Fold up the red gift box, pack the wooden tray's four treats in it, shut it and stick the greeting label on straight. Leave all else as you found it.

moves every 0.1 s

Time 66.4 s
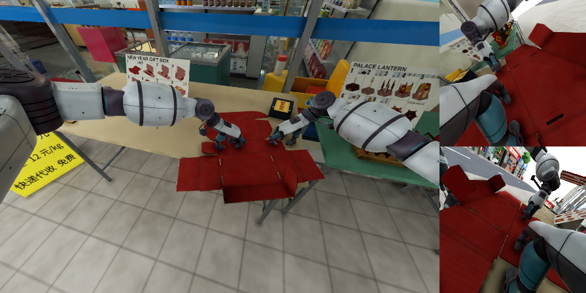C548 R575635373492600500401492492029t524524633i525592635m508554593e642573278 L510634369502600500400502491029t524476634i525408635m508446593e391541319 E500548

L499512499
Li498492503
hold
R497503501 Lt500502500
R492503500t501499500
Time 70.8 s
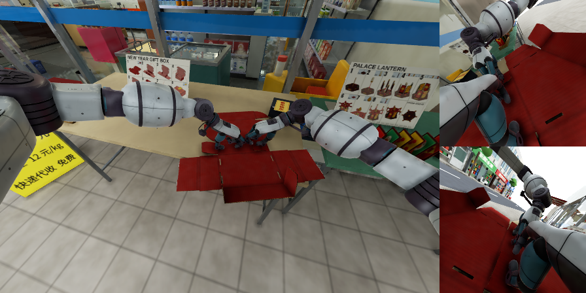C548 R539631371465594498407465492006t524539632i526578635m508554591e635583282 L510634369503600500400503491030t524477633i524406635m508446593e390542319 E500548

L501492500e503486502
Rt500493503 L494483500500501497500i499493503e486493493
Rt499492503 L483478500501500488500i500496500e464511479
Ri499502500 L473478499502500483500i500499499e452527468
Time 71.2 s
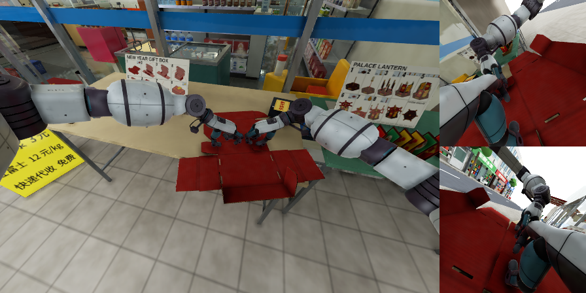C548 R538631370465594498407465492008t525539633i526580636m508554593e634583281 L505626367513599501401513491034t524477633i523399639m508446593e382542315 E500548

Rt499491504i499500500 L469481498502500481500i501506497e452534463
Rt499491503i500499500 L469484498501500480500i501508497e456539460
L469488499501500480500i501506497e462542459
L463494499501500484500t501500500e467537460
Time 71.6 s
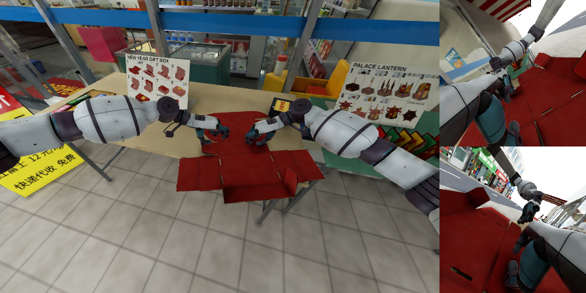C548 R539631370465594498407465492009t525538633i526580636m508554593e634583282 L493619366539592504409540493030t524477633i524407635m508446593e364557298 E500548

Rt498491503 L456502498500500489500i500501499e471527462
L462517498500500493500e481522471
L475535499e492522482
L496534501
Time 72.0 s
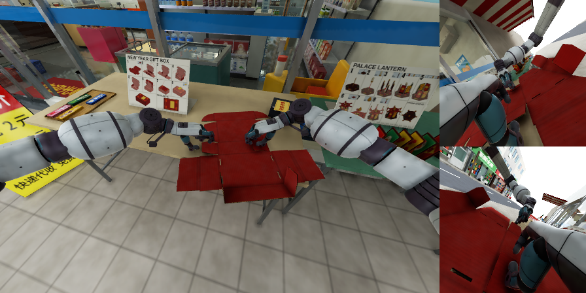C548 R539631370465594498407465492010t524537633i526580636m508554593e635583282 L480625365547588505412547493030t525477633i524407635m508446593e355568286 E500548

L514517503
L521503504
L519500504t499499500
L515492503500500498500
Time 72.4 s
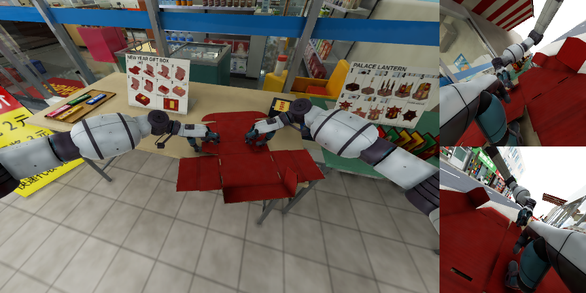C548 R538631370465594498407465492009t524537633i526580636m508554593e634583282 L486628366547588505412547493030t524477633i524407635m508446593e359570290 E500548

L511482503500500495500e501500501
Rt498491503 L513478503500500495500e501496503
L517479503
R501513501t498491502 L522483504499500502500
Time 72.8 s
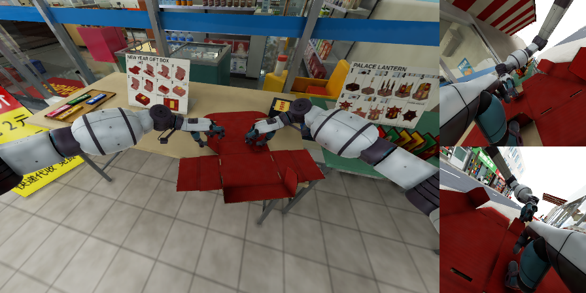C548 R539631370466594498406465492010t524537633i526580636m508554593e635583282 L492619366551586505415551493029t524476633i524407635m508446593e361568292 E500548

L525487505499500507500t500501500i500501500
Rt499492501 L528493505499500510500t500499500
L530497505499500511500t501495499i501505499m500500498e522466529
Rt499492501 L529505504499500508500t501490498i501509498m500501496e523476525
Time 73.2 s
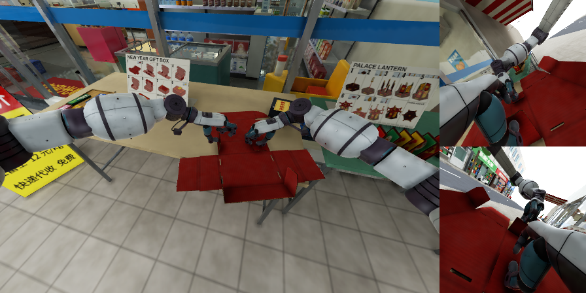C548 R538631370466594498406466492010t524537631i526580636m508554593e635583282 L505616368539592503408539492026t524474633i525411634m508446592e368557302 E500548

Rt498491501 L526512504500500504500t501488498i502511497e520491518
L521519504t500495499i500504499m500500496
Rt498489502 L516521504t500498500i500501501m500500496
L513522503t500501501
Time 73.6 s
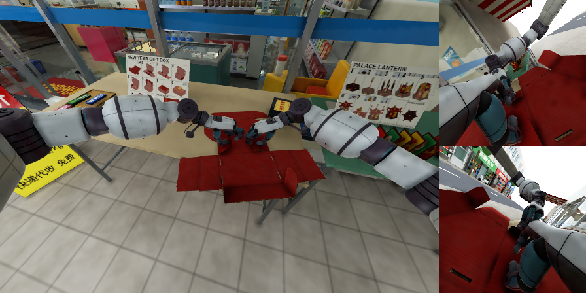C548 R538631370466594498406466492010t524536630i526580636m508554593e635583282 L513623368537593503408537492014t524466632i526417633m508446586e376557308 E500548

L510522502t500499500i500501501m500499498
Rt499489503 L507520502t500497500i500503500
L504517501t500496500i500504500
L503513501t500495500i500504500
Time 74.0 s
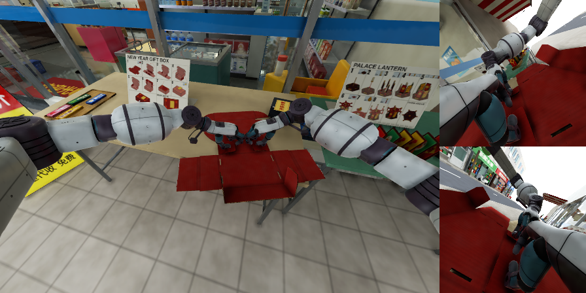C548 R539631370466594498406466492009t524537630i526577635m508554593e635583282 L515629368538592504408538492009t524463632i526421634m508445585e379563309 E500548

Rt498488504 Lt500495499i500504499e502498502
Ri499503500 Lt501495499i501504499
Rt498488504i499503500 Lt500502501i499497502m500500503
Rt499488503i500504500 Lt500504502i499495503m500500507
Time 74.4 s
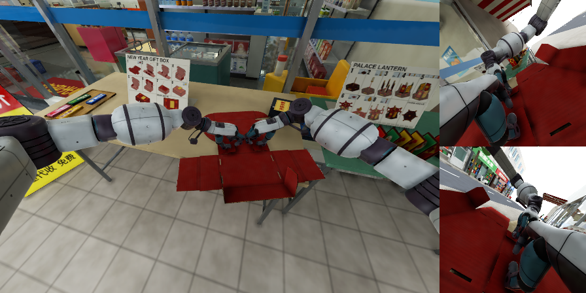C548 R539630370466594498406466492011t524535631i526578635m508554593e635583282 L515630368538593504408538492005t524460632i527424634m508445587e379563309 E500548

Rt499490502i499504500 Lt500505502i499494503m500500507
Rt499488503 Li499495502m500501504
Rt500491502 L502505502i499495501m500500502
Rt500488504 Lt499505502
Rt500491502i499503501 Lt500505502
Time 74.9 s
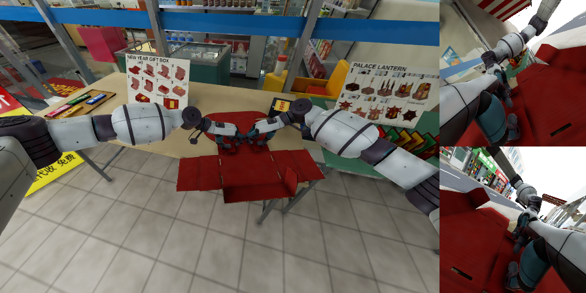C548 R539630371465594498407465492011t524535631i526580635m508554593e635583282 L515630368538593504408538492008t524461632i526421636m508446593e379563309 E500548

Rt500488503
R500513501t500488502 Lt500506502i500496500
R502505501t500494501i500497498m500500499 L501502502t500507502i500495500
R504495502t501500500i501493497m500499496 L500498502
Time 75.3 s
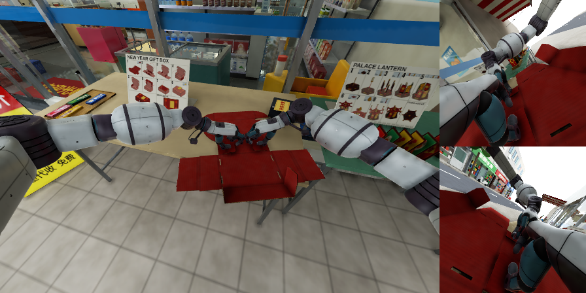C548 R539630371465593498407465492013t524533632i526580635m508554593e635583282 L515629368538593504408538492010t524463633i526420636m508446593e379562309 E500548

R507486502t501506499i502491496e504493499 L496491502i500497499
R511479502t501508498m500500496e507488498 L490484500i500501499
R515479500500500497500t499501502i499507503m500500503 L484480498500500503500i500503500
R518483500500500493500t499500502i498508504m500500503 L480483497499500508500t500499499i500501500
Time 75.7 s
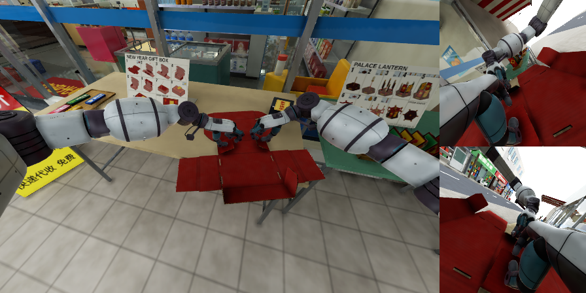C548 R543624370464593497407464492004t525538631i528572631m509554588e637579280 L512625368537593503407537492017t524469635i526416635m508446593e375557307 E500548

R521488503501500489500m500501504 L479487499499500512500t500495499i500503500
R522495503501500486500i500499500 L479494498498500515500t500496498i500502499m500500499e501458506
R522499502501500484500t500501500i500499500 L478499498498500516500t500494497i500505498m500500496e505458507
R521501502502500484500t500504499i500497499m500500499 L479501498498500516500t501494498i501505498e506463506
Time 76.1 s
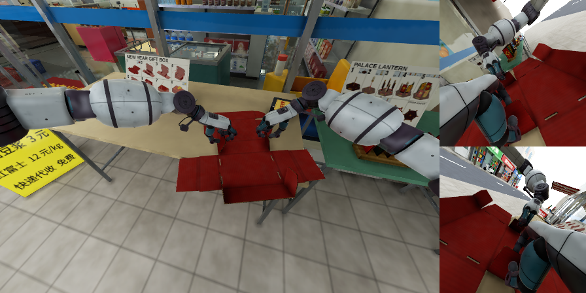C548 R553620371484599499402484492009t524537633i526578635m509555593e639571281 L501621367516599502402516491011t524464633i526420634m508445591e374540309 E500548

R514501502501500487500t501507498i501495498m500500496 L485500499498500512500t501493498i501507498m500500496e508474506
R507501501500500492500t501509497i502492497m500500496 L491501500499500508500t501494498i501507498m500500496e506484504
R502500502500500495500t501508497i502492497m500500496 L496501501499500506500t500494498i501507498m500500496
R502499501500500495500t500507498i501494498m500500496 L497500501499501505500t500494498i501506498m500500496
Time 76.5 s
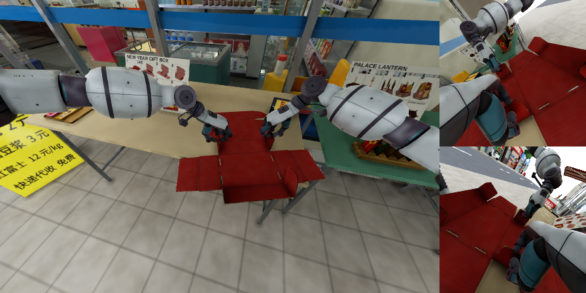C548 R558620372497600500400497492000t525546630i528571632m509555588e640567282 L496620366503600501400503491000t525456630i527427632m508445584e377532310 E500548

R501498501t499495503i499505503m500500505 L499500501499501503500t500495499i501505499m500500496
Rt499492504i498507504 L500500500500500502500t499505504i499495504m500500507
Rt499492503m500500506 Lt499507504i498493504m500500508
Rt500501501i500499501 Lt499504503i499497503m500500510
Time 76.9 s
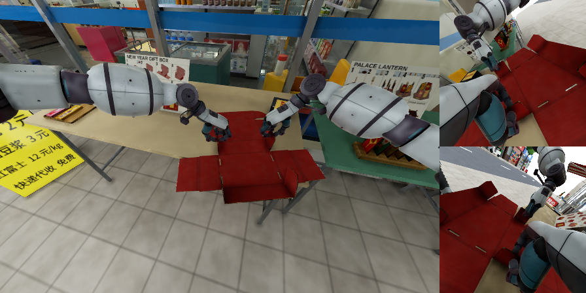C548 R559620372500600500400500491003t524542633i527576635m509554592e640566283 L495620367500600500400500491000t525455632i527428634m509446586e378530311 E500548

Rt500507500i501495500 Lt501496499i501505499m500500503
R500501500i501494500 Lt501490496i502510496m500500498
Rt500505500i500494500 Lt501489495i502510495m500500496
Rt500503500i500494500 Li501507497m500500496
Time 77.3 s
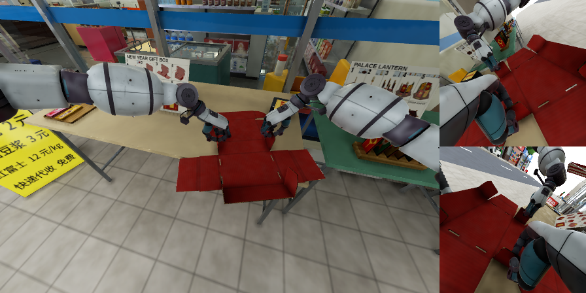C548 R559620372500600500400500491000t524548633i527570636m509554593e640566283 L495620367500600501400500491000t525452631i528432633m509446587e378530311 E500548

Rt500503500i500498500 Lt501494498m500500496
Rt501501498i501497498m500500499 Li501506498m500500496
Rt501505496i501494496m500500496 Lt501493498i501507497m500500496
Rt501508494i502490493 Lm500500496
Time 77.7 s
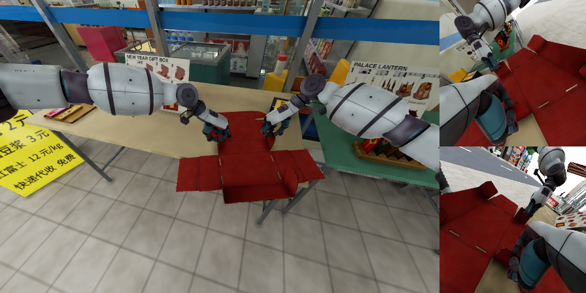C548 R559620372500600500400500492000t524548633i527568636m509554591e640567283 L495620367500600501400500491000t525451631i528432634m509446582e378530311 E500548

Ri502491494m500500496 Lm500499497
Rt501509496i502490495m500500496
Rm500500496
Rm500500496
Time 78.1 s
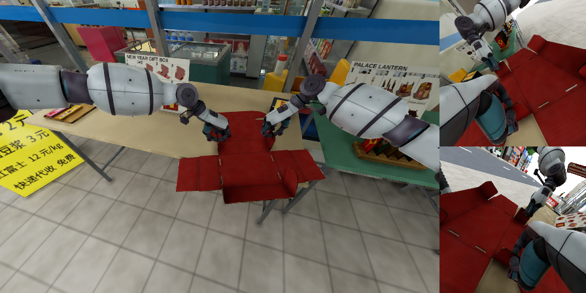C548 R559620372500600500400500491000t525549633i528568636m509554586e640567283 L495619367500600501400500491000t525451631i528432634m509445579e378530311 E500548

Rm500500496
hold
R500500500m500500496
R496498501 L495500501
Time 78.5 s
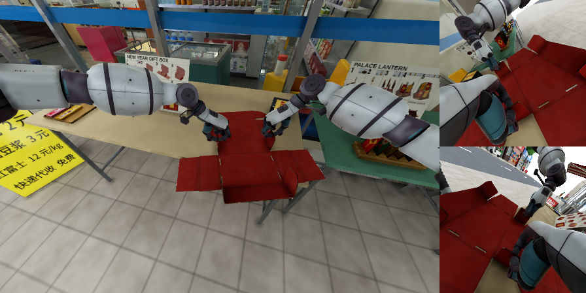C548 R559620372500600500400500491000t525549633i528568636m509555581e640567283 L495619367500600500400500491000t525451631i528432634m509445579e378530311 E500548

R490496502500501499500 L490499503500501500500
R483496502m500501499 L484499505500502500500
R478499501500502500500e494499507 L479500506500502500500
R474500502500503500500 L472501508500502500500t501492496i502509496m500499499
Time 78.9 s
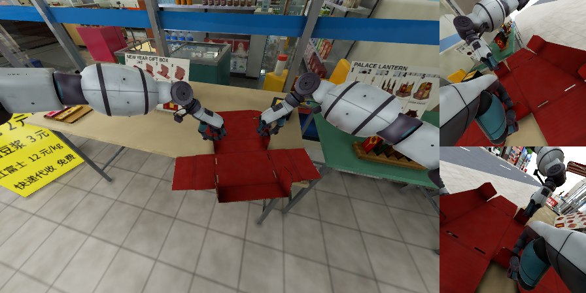C548 R552619373500600500400500493000t525549633i528568636m509555579e637567286 L489619368500600501400500494000t525451632i527431634m509445579e374532309 E500548

R470500502501503500500 L468500509499503500500e484505488
R467500502501503500500 L466500509499503500500e487504490
R468500503500503500500 L467501509500503501500e487505490
R471499502500503500500 L470501508500503501500e489505491
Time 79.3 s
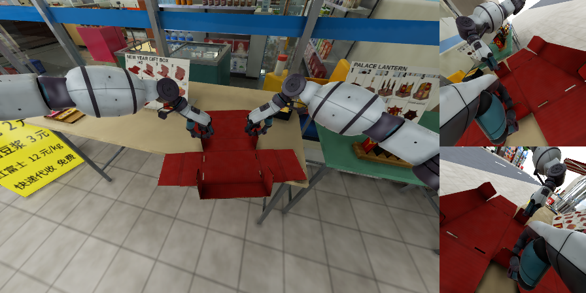C548 R539619374500600500400500498000t524549633i528568636m509555579e632568291 L475619372500600500400500498000t525451632i528432635m509444578e368535304 E500548

R475500502 L474501507e491504492
R481498502501502500500 L481500506500501500500e494502495
R488501500 L488501503
R495500500 L494501501500501501500
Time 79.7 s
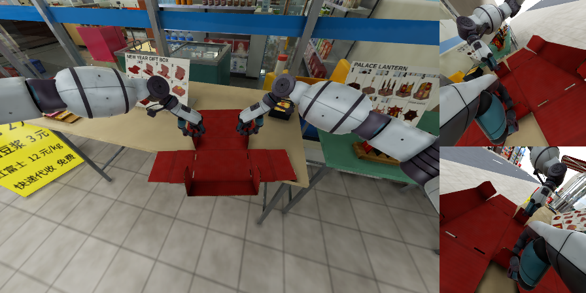C548 R530619374501600500400501501000t524549633i528568636m509555579e629568294 L467619375501600500400501500000t525451632i528432635m509444578e365536301 E500548

Rt501507497i502492496 Lt501493497i501507497
Rt500503499i500497499 Lt500498499i500503499
R500501500t500499500i499500500 Lt500501500i500499500
Ri500501500
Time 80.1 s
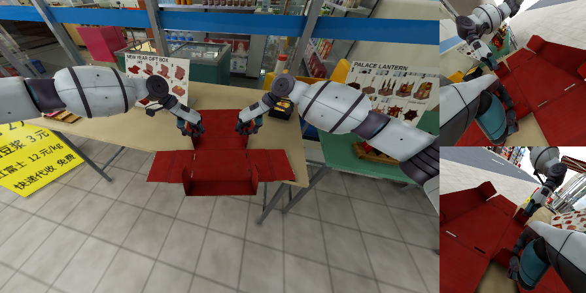C548 R530618374501600500400501501000t524549633i528568636m509555579e628568294 L466619375500600501400500501000t525452632i528432635m509444578e365536301 E500548

Rt500499499i500501499 Lt500501500i500499500
Rt500499499i500501499 Lt500501500i500499500
Rt500497500i499503500 Lt500503500i500497500
Rt500493500i499507500m500499503 Lt500508500i499493500m500501504
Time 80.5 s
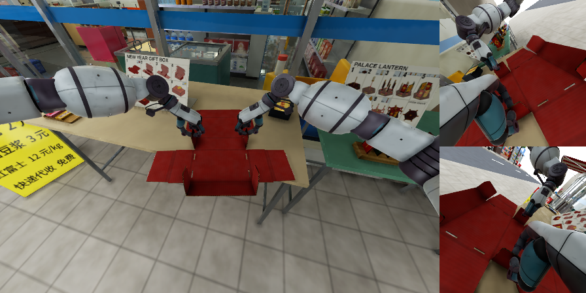C548 R530619374501600500400501501000t524546633i527570636m509555579e628568294 L466619375500600500400500501000t525454632i528429635m509444578e365536301 E500548

Rt500491501i499509500m500500507 Lt499510501i498490500m500501507
Rt500491501i499508500m500500507 Lm500500507
Rm500500508 Lm500500508
Rt500498500m500500507 Lt500502500m500500507
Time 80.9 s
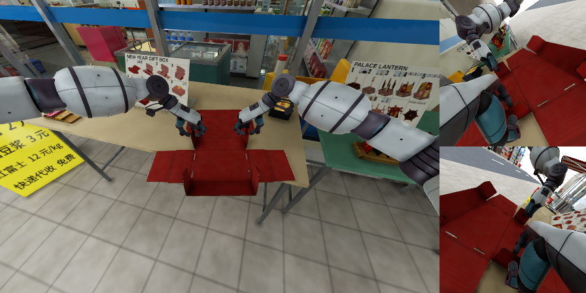C548 R530619374501600500400501501011t524536634i526580636m509555587e628568294 L466619375500600500400500501010t524463633i526420635m509445587e365536301 E500548

R500499500m500499505 L500499500m500501506
R500495500m500500503 L500495500m500500502
R500488500 L500489501m500500502
R500475500i500500499 L500476501
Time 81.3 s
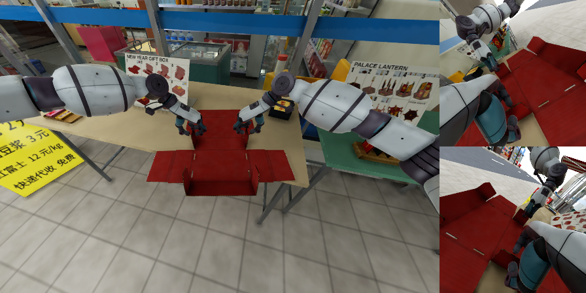C548 R530616374501600500400501501011t524536633i526581636m509554593e629568294 L466617375500600501400500501012t524464633i526420635m509446592e364535301 E500548

R499465498t500499500i500501499e502484503 L500465500e498483497
R489467483t500495500i499505500e505484500 L500469499e499483498
R478476466t500491502i499508500e507491496 L502480499499500500500t500502500i499498500
R473481457t500493501e507496495 L512491503492500500500t500505500i499495500
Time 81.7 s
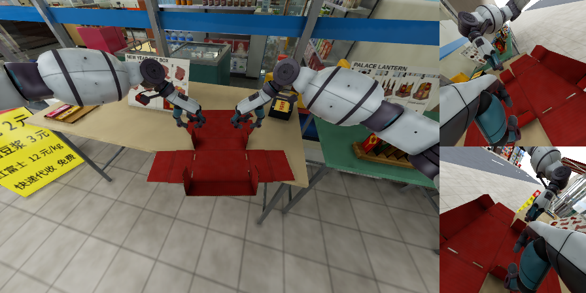C548 R525604367501600501400501501018t524531634i525585635m509555593e630563295 L466605375500600500400500501012t524465633i526419635m509446593e364530300 E500548

R473481457t500496500e506495496 L525494508485500500500t500508501i499492500
R475484456499500501500t500499499e506494496 L533498510482500500500t500509500i499490500
R476486454e506494496 L535499510481500501500t500507500
R479488451e506496495 L534499509481500501500
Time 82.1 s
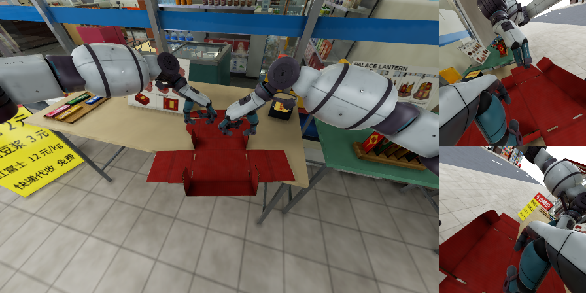C548 R514596348501600501400501501023t524528634i525589635m509555593e633560293 L478603377500597476400500501027t524475633i525408635m509446593e380531312 E500548

R481491448e507498494 L533499508482500500500
R484496447e509499492 L532503508482500500500
R487500447 L530510507482500500500e549527522
R490505447 L521520506482500500500e544540516
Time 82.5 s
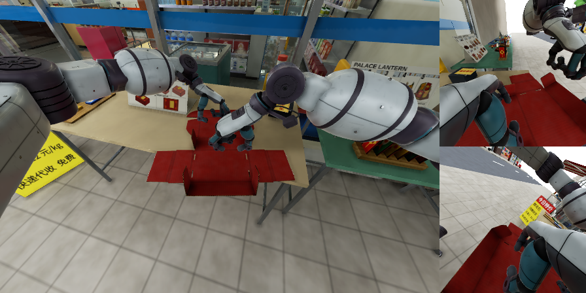C548 R507594325501600501400501501023t524528634i525589635m509555593e636559290 L492604379500587450400500501029t524476633i525407635m509446593e401539323 E500548

R491509446 L509530504482500501500e538548508
R492512447 L502523502488500501500e525533503
R493513450 L500510500496500500500
R496509466
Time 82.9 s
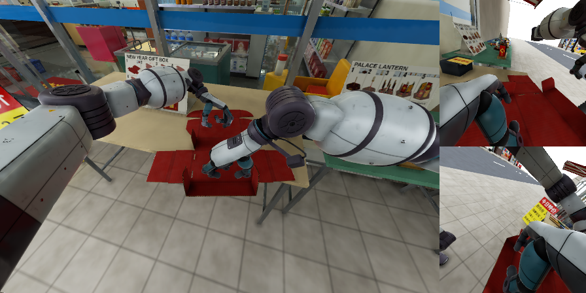C548 R503599302501600501400501501023t524528634i525589635m509555593e638561286 L495612380500576435400500501029t524476633i525407635m509446593e412553325 E500548

R499503486
hold
hold
hold
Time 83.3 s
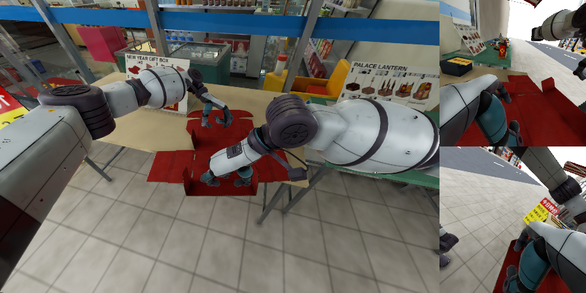C548 R503600299501600500400501501023t524528634i525589635m509555593e639562286 L495612380500577436400500501029t524476633i525407635m509446593e412553325 E500548

hold
R499499499
R499500499
hold
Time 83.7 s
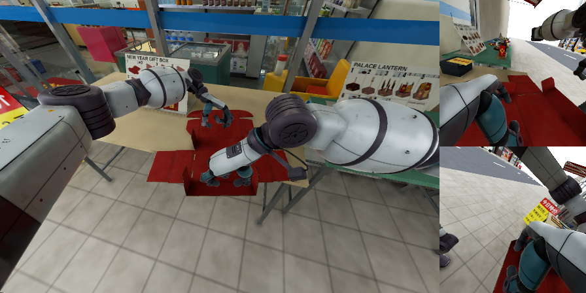C548 R503600299501600500400501501023t524528634i525589635m509555593e639562286 L495612380500577436400500501029t524476633i525407635m509446593e412553325 E500548

hold
hold
hold
Lt500502504i499497506m500500504
Lt500510514i500486516m499499522
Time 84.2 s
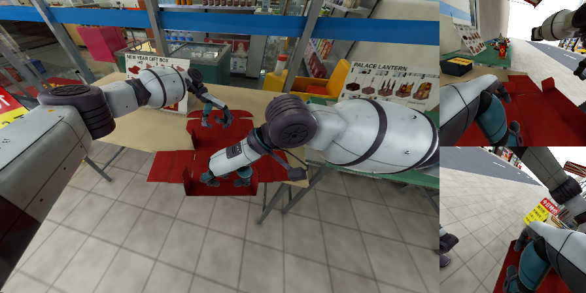C548 R503600299501600500400501501023t524528634i525589635m509555593e639562286 L495612380500577436400500501032t524478636i524405640m509446596e412553325 E500548

Lt500524519i502473518m497475548
Lt498531513i504470510m497435553
Lt499525505i506483503m499437535
Lt498512499i504495500m500459510
